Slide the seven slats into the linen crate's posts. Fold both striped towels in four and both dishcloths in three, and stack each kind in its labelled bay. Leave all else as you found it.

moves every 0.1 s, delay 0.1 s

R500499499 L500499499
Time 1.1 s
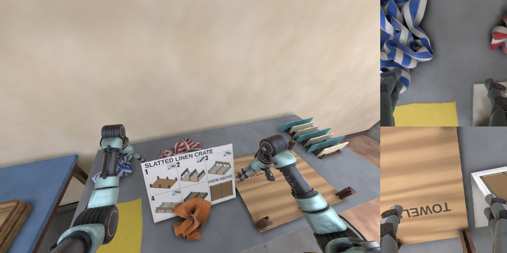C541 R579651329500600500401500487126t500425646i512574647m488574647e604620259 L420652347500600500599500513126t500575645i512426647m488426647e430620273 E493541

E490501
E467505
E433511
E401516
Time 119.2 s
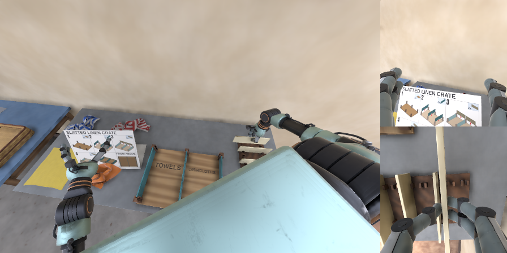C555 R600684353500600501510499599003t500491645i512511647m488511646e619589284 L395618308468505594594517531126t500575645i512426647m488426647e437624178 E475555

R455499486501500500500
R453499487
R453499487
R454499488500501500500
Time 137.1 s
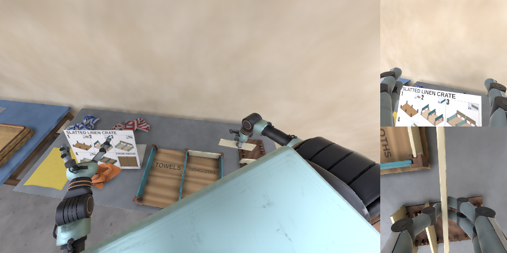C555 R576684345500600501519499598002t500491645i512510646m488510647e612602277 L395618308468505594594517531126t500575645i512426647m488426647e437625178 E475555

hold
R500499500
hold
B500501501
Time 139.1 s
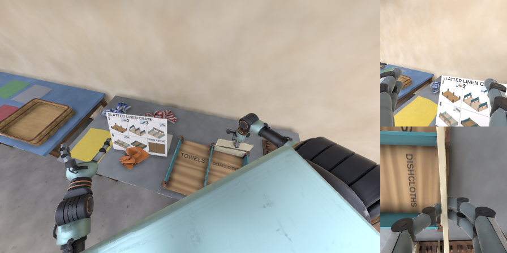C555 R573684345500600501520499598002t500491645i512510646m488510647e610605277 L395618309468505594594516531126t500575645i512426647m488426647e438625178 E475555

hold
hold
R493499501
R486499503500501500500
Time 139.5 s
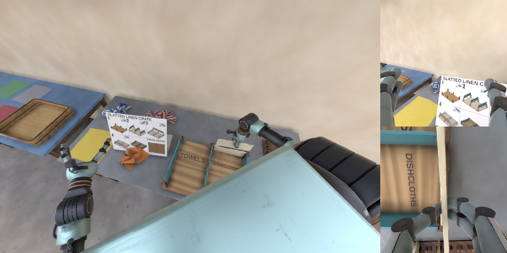C555 R572684345500600501520499598002t500491645i512510646m488510647e610605277 L395618308468505594594517531126t500575645i512426647m488426647e437624178 E475555

R477499506501502500500
R470499508501503500500
R461500510501503499500
R454500512501503499500
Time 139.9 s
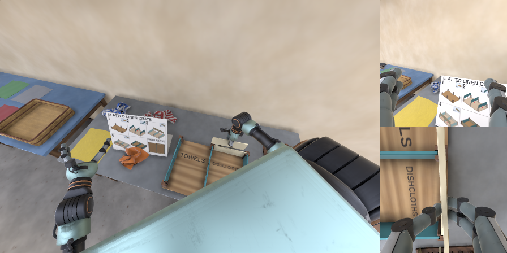C555 R562684348500600502523498597002t500491645i512510646m488510647e601613277 L395618308468505594594517531126t500575645i512426647m488426647e437624178 E475555

R451499513501503500500
R452499513501503500500
R452501512
R453502511
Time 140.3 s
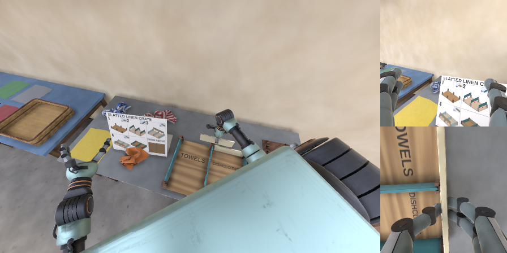C555 R542684353501600503527497596002t500491645i512510646m488510647e578625279 L395618308468505594593517531126t500575645i512426647m488426647e438625178 E475555

R453503511
R453504511
R459505509
R465504508
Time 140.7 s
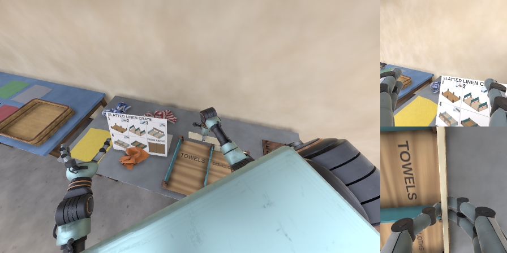C555 R522686358501600503527497596002t500491645i512510646m488510647e556628283 L395618308468505594593517531126t500575645i512426647m488426647e438625178 E475555

R476503505
R483502503
R492501501
hold
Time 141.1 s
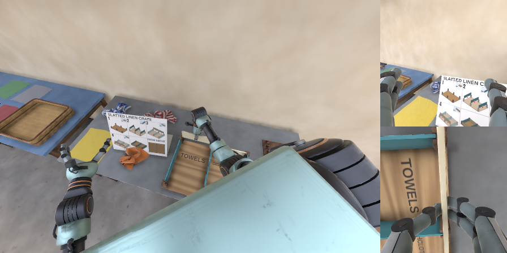C555 R512687360501600503527497596002t500491645i512510646m488510647e545627286 L395618308468505594594517531126t500575645i512426647m488426647e438624178 E475555

hold
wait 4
R502500499
hold
R501499500
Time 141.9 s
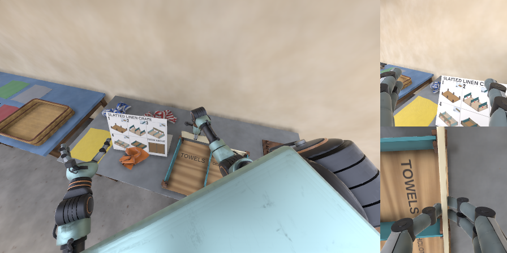C555 R512687360501600503527497596002t500491645i512510646m488510647e544627286 L395618308468505594594517531126t500575645i512426647m488426647e438624178 E475555

hold
hold
R500500499
R500501499
R499502499
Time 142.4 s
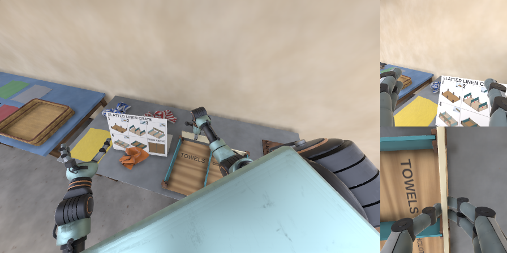C555 R512687361501600503527496596002t500491645i512510646m488510647e545627286 L395618308468505594594517531126t500575645i512426647m488426647e438624178 E475555

R499502499t500527484m500473485
hold
hold
hold
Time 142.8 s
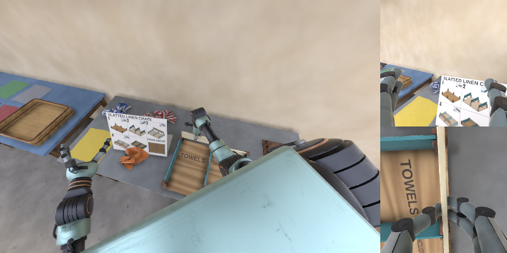C555 R512688360501600503527497596002t500491645i512510646m488510647e544627286 L395618308468505594594517531126t500575645i512426647m488426647e438624178 E475555

R501500500
R501501500
R501501500500499500500
R501501499
R501502499
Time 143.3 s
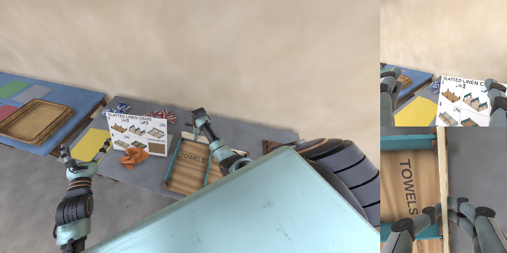C555 R512689361501600503526497596002t500491645i512510646m488510647e544627286 L395618308468505594594517531126t500575645i512426647m488426647e438624178 E475555

R501503499
R500503499
R500502499
R500502500
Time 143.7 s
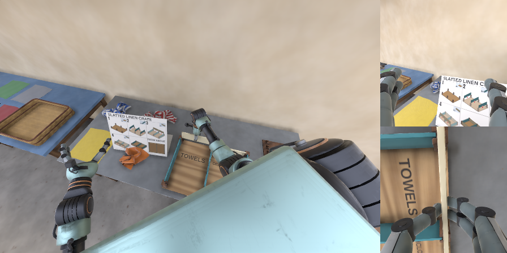C555 R512690360501600503526497597002t500491645i512510646m488510647e544627286 L395618308468505594594517531126t500575645i512426647m488426647e437624178 E475555

R500503500
R500503500
R501503499
hold
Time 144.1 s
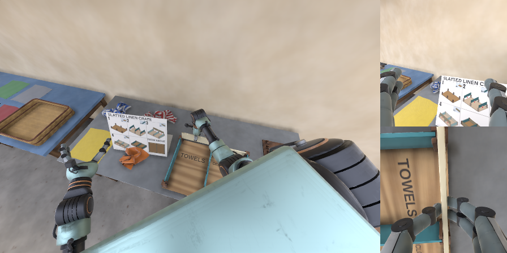C555 R512692361501600503526497596002t500491645i512510646m488510647e544627287 L395618308468505594594517531126t500575645i512426647m488426647e438624178 E475555

hold
R500499499
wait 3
R500502499
R500505499
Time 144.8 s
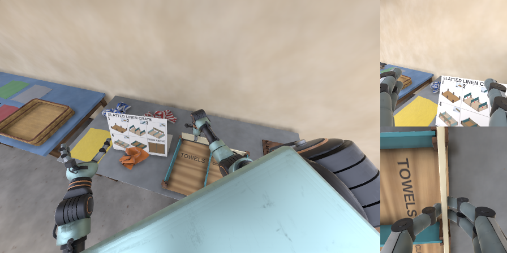C555 R512692361501600503526497596002t500491645i512510646m488510647e544627286 L395618308468505594594517531126t500575645i512426647m488426647e438624178 E475555

R500507499
R500508500
R501510499
R501511499
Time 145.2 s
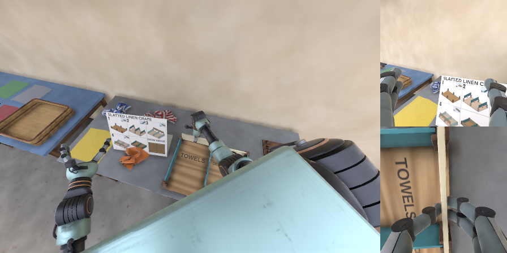C555 R512696361501600503526497596002t500491645i512510646m488510647e544627287 L395618308468505594594517531126t500575645i512426647m488426647e438624178 E475555

R501511499
R500509500
R500507499
R500505499
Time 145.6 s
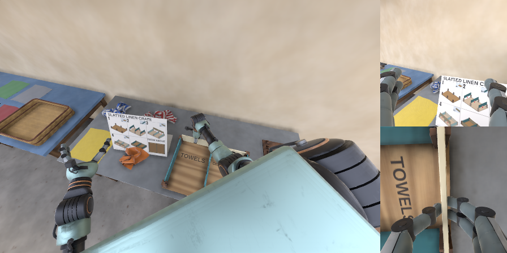C555 R512700360501600503526497597002t500491645i512510646m488510647e543627287 L395618308468505594594517531126t500575645i512426647m488426647e438624178 E475555

hold
hold
hold
hold
R501503500
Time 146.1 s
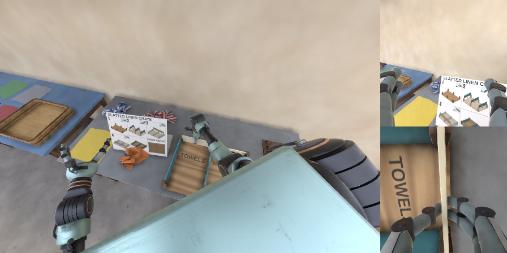C555 R512701360501600503526497596002t500491645i512510646m488510647e543627287 L395618308468505594594517531126t500575645i512426647m488426647e438624178 E475555

R501506500
R501508500
R500508499
R500509499
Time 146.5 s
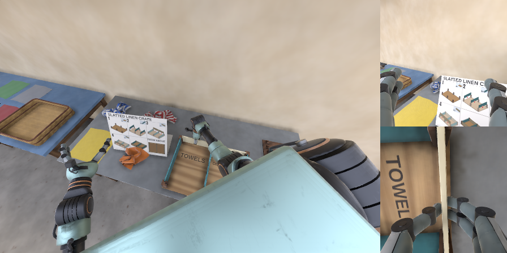C555 R512704361501600503526497596002t500491645i512510646m488510647e543626288 L395618308468505594594517531126t500575645i512426647m488426647e438624178 E475555

R500508499
R500506499
R500505500
R501504500
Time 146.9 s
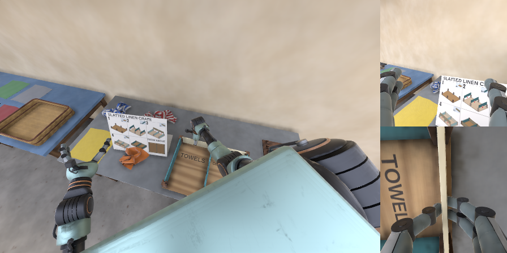C555 R512707360501600503526497596002t500491645i512510646m488510647e542626289 L395618308468505594594517531126t500575645i512426647m488426647e438624178 E475555

R501503499
R501503499
R501504499
hold
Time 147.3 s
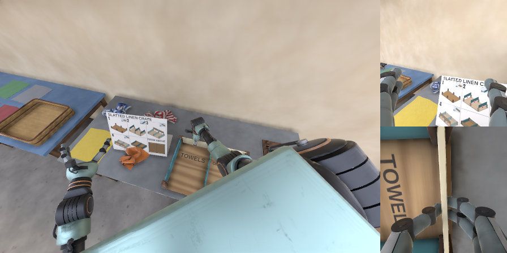C555 R512708361501600504526496596001t500491645i512510646m488510647e542626290 L395618309468505594594517531126t500575645i512426647m488426647e438625178 E475555

R501504499
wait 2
Rt500514493i500488494m500486493
R501503499t500499500i500499500m500499500
R501502499t500499500i500501500m500501500
R501501499t500498500i500503500m500503500
Rt500498500i500504500m500504500
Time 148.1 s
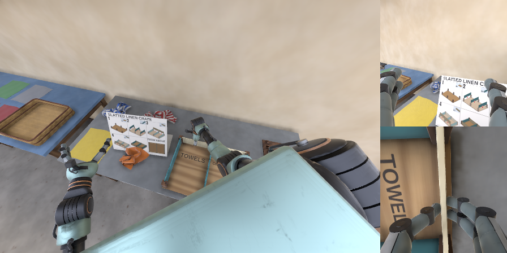C555 R512708361501600503526496597006t500489646i512511647m488511647e542626290 L395618308468505594594517531126t500575645i512426647m488426647e438624178 E475555

Rt500492500i500508500m500508500
Rt500491500
R500499499t500494499i500504500
hold
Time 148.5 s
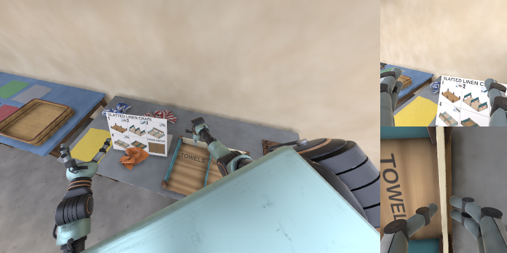C555 R512709361501600503526497596020t500481646i512518646m488518647e542626290 L395618308468505594594517531126t500575645i512426647m488426647e438625178 E475555

hold
hold
hold
R500492499m500499499
R501484500499500500500
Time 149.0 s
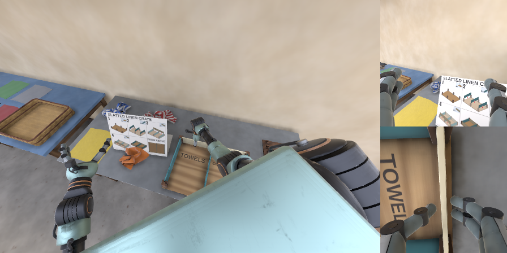C555 R512708360501600503526497596022t500480645i512519646m488519647e542626289 L395618308468505594594517531126t500575645i512426647m488426647e438624178 E475555

R502476499t500501501
R505471498499500500500
R519468490498498501500
R535469483498497501500
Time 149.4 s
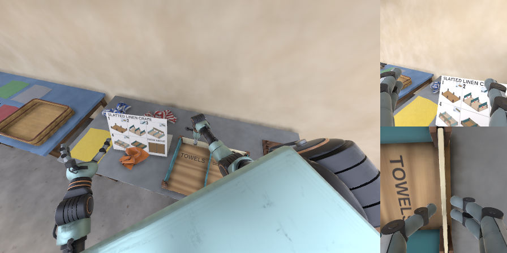C555 R513699360501600502526498597021t500480646i512519646m488518646e544627287 L395618308468505594594517531126t500575645i512426647m488426647e438624178 E475555

R547477479498497500500
R550487479499496500500
R551494481499496500500
R548498483499496500500
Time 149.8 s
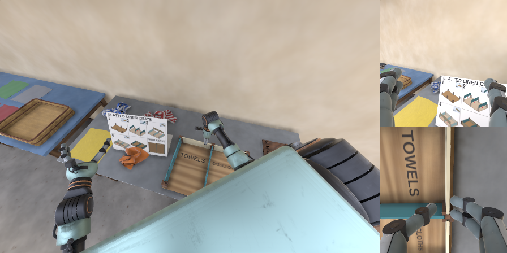C555 R530690353500600501521499598021t500481646i512519646m488518646e562629280 L395618309468505595594517531126t500575645i512426647m488426647e437624178 E475555

R547498483500496500500
R548498483500495500500
R550499483500495500500
R549499483499496500500
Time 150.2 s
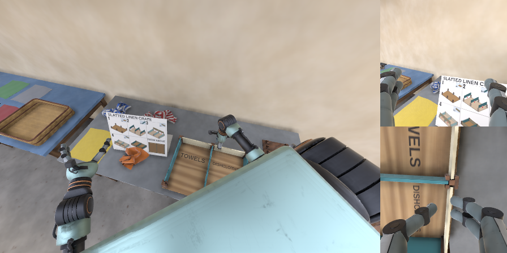C555 R550689345500600501515499599021t500481646i512519646m488518646e585623274 L395618308468505595594517531126t500575645i512426647m488426647e437624178 E475555

R550499483499496500500
R551499484500496500500
R553499484500495500500
R553499483500495500500
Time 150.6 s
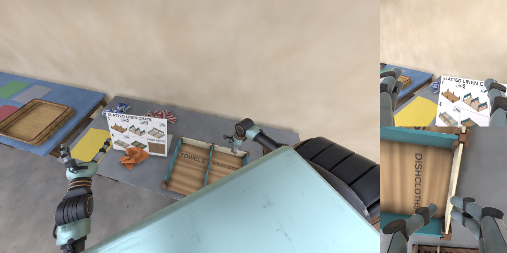C555 R571689339500600500509500600021t500481646i512519646m488518646e608608272 L395618308468505595594517531126t500575645i512426647m488426647e437624178 E475555

R547500485500496501500
R539500488500497501500
R530499491500498500500
R520499494
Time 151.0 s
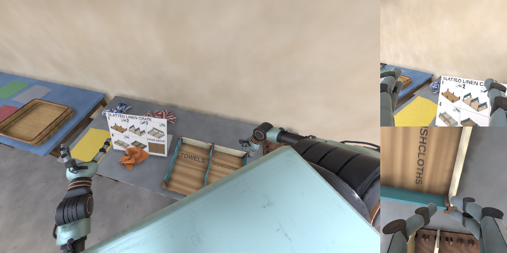C555 R591689333500600500503500600021t500481646i512519646m488518646e624584277 L395618309468504595594517531126t500575645i512426647m488426647e437624178 E475555

R510499497
hold
hold
R500500499500499500500
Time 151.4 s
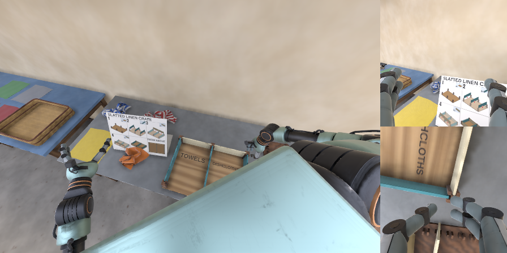C555 R597688331500600500502500600021t500481646i512519646m488518646e626576280 L395618308468505594594517531126t500575645i512426647m488426647e437624178 E475555

hold
hold
hold
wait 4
B498500495
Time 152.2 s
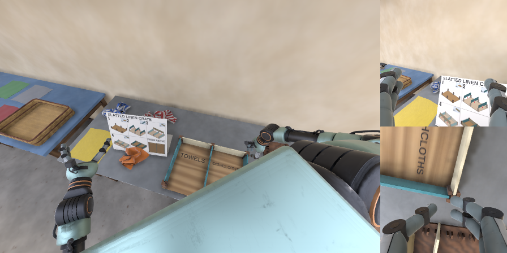C555 R597688331500600500501500600021t500481646i512519646m488518646e626576280 L395618308468505594594517531126t500575645i512426647m488426647e437625178 E475555

B490499482
B481498463
B473497448
B469497441
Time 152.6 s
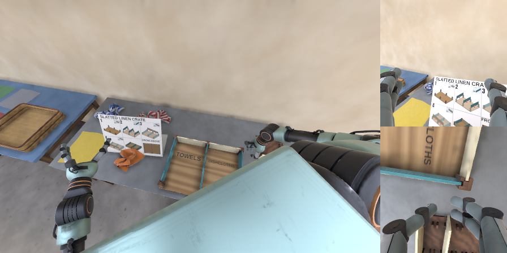C555 R597688330500600500501500600021t500481646i512519646m488518646e625576282 L396618308468505595594516531126t500575645i512426647m488426647e438624176 E475555

B469496442
B475497452
B484498467
hold
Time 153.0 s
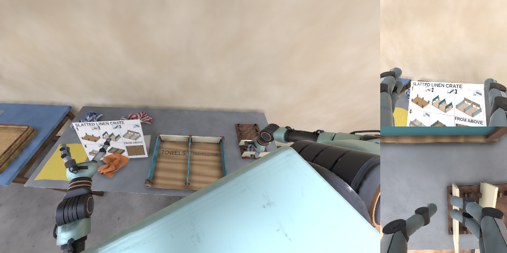C555 R596689331499600501501499600021t500481646i512519646m488518646e623576284 L395617309467504594593517531126t500575645i512426647m488426647e436625179 E475555

hold
hold
hold
hold
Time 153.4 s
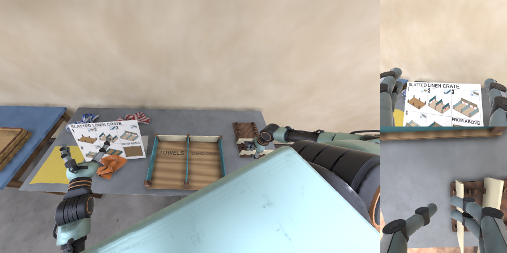C555 R597688331500600500501500600021t500481646i512519646m488518646e627576279 L395618308468505594594517531126t500575645i512426647m488426647e438624177 E475555

R501499500
R501499510
R501500522
R504502536
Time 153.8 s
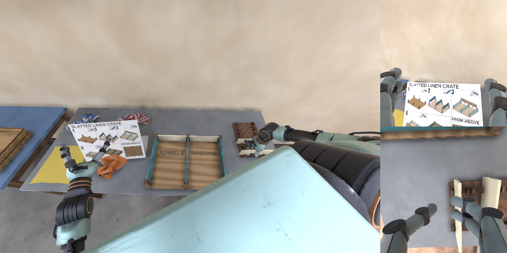C555 R597688334500600500501500600021t500481646i512519646m488518646e625578280 L395618309468504594594517531126t500575645i512426647m488426647e437625178 E475555

R507503544
R510504544500499500500
R512506540
R514507534
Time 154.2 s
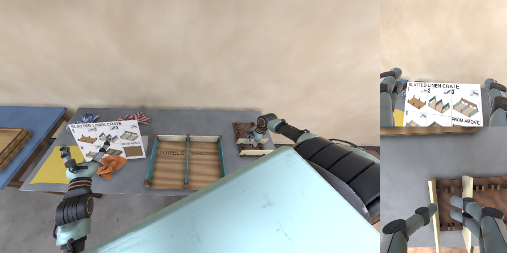C555 R600690352499600500501500600021t500481646i512519646m488518646e617594281 L395618308468505594594517531126t500575645i512426647m488426647e437625178 E475555

R515507528
R517508521501499499500
R518510514
R523513509
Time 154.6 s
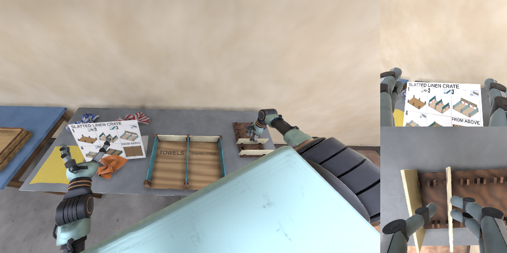C555 R607693363499600500500500600021t500481646i512519646m488518646e607603289 L395618308468505594594517531126t500575645i512426647m488426647e437624178 E475555

R527515506
R524513503
R518510501
R510505500
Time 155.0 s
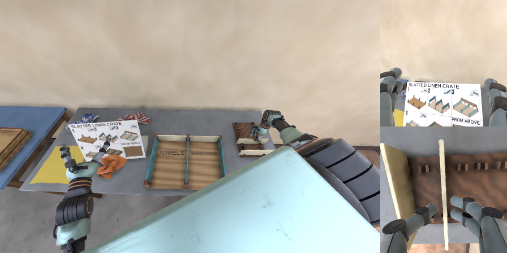C555 R616699365499600500499500600021t500481646i512519646m488518646e601605296 L395618308468505594594517531126t500575645i512426647m488426647e437624178 E475555

hold
hold
hold
R499505500
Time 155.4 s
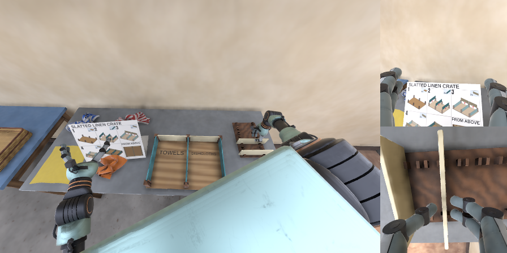C555 R618700365500600500499500600021t500481646i512519646m488518646e600605297 L395618308468505594594517531126t500575645i512426647m488426647e437625178 E475555

R498511500500501499500
R498513500
R499513500
R500512500
